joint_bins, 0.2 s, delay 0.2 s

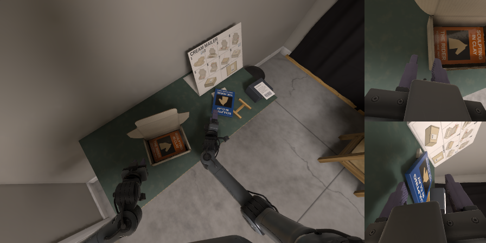R joints 1 5 -29 67 46 0 -68, 553 -248 69, 91 -34 -23, 21 -8 97, 70. L joints -11 38 -57 131 63 -65 3, 325 180 165, 57 1 -82, 2 -100 0, 28. Torso joints 758. Base. Head -8 68. Camera 216 -8 885, 37 -5 -93, -14 -99 0

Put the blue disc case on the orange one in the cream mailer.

135 125 130 113 125 133 133 191 128 128 128 128 128 128 128 77 128 128 128 128 128 128
